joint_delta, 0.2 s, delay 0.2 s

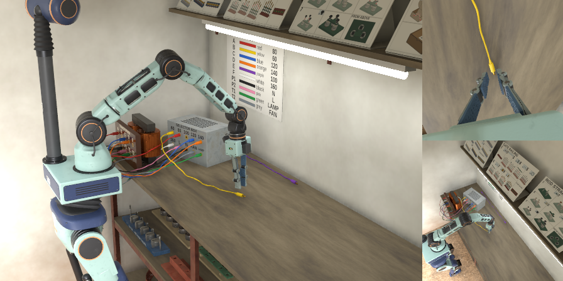R joints 14 48 11 87 -19 44 75, 597 -88 63, 3 -9 -100, 92 38 0, 24. Torso joints 423. Base. Camera -509 -1988 966, 43 84 -31, 89 -46 -1

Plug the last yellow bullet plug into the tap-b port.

R483539488499494466510500
